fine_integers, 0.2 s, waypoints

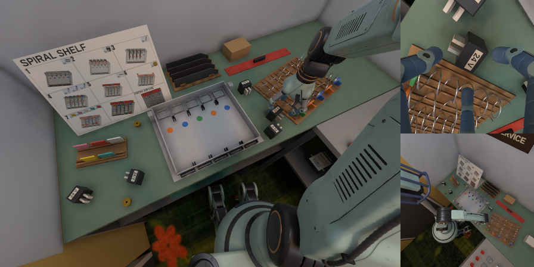R 368 -147 91, -1 0 -100, 82 57 -1, 65, tips 0 -41 147, 35 20 147, -35 20 147. Base. Camera 39 205 602, 42 -4 -90, -9 -100 0
36832,-14667,9121,-14522,-27754,27,6550,0,-4099,14682,3517,2031,14651,-3515,2042,14652,0,0,0

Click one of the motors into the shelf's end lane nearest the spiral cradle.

36962,-14694,7186,-14524,-27754,42,6630,0,-4118,14684,3590,2015,14654,-3588,2025,14654,-1,-1,0
